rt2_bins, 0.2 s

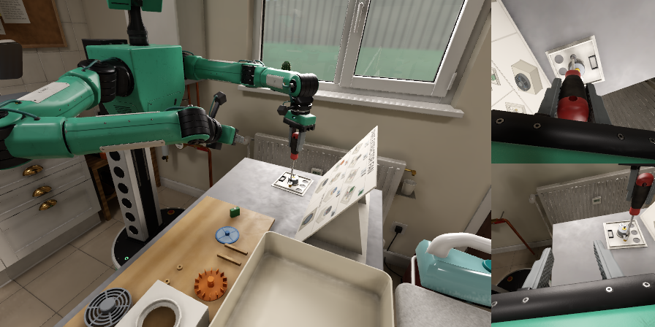R 539 -218 234, 11 88 -46, 99 -12 1, 56. L 726 -71 179, 0 0 -100, -75 66 0, 33. Base. Camera 810 -886 525, -28 84 -47, 94 33 3

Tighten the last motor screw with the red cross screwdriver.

0 128 128 128 128 128 128 124 127 128 128 128 127 44 255 128 128 128
